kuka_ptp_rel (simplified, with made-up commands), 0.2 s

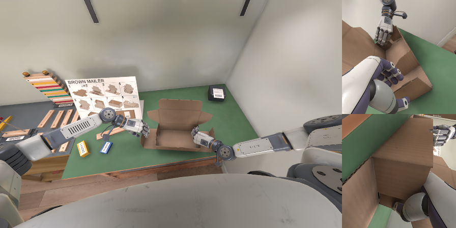R joints 52 62 -121 114 -66 -45 58, 420 -225 47, 85 -15 -50, 18 98 1, 0, tips 15 40 123, 21 51 126, 4 51 125, -12 51 121, -28 49 109. L joints 52 48 -81 94 111 -52 -78, 435 117 78, -3 -18 -98, 20 96 -18, 35, tips 15 -21 124, 21 -72 125, 4 -72 126, -13 -72 122, -27 -74 109. Torso joints 773. Base. Head -9 54. Camera 121 -10 704, 58 -9 -81, -15 -99 0

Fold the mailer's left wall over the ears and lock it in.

R: PTP_REL {A1 0.01, A2 0.00, A3 0.00, A4 -0.03, A5 -0.02, A6 0.03, A7 0.05}
L: PTP_REL {A1 -0.03, A2 -0.17, A3 -0.05, A4 -0.14, A5 -0.06, A6 0.06, A7 0.02}
L: GRIP(35.2)
